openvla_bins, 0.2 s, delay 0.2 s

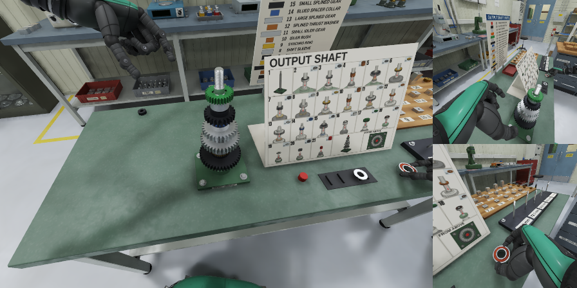R 551 72 467, -32 15 94, 83 -44 35, 22, tips 15 20 124, 15 70 125, 6 43 67, -9 40 59, -21 39 54. L -119 -154 312, 52 79 34, -59 61 -53, 47, tips 15 -4 124, 15 -89 125, 7 -44 75, -10 -40 66, -22 -39 59. Base. Camera 429, -3 -66 -75

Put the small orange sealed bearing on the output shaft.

105 112 114 129 117 116 21 129 129 128 128 128 128 128 129 127 127 129 128 128 128 127 128 128 128 128 128 128 124 128 128 128 128 128 128 128 128 128 128 128 128 128 128 128 128 128 128
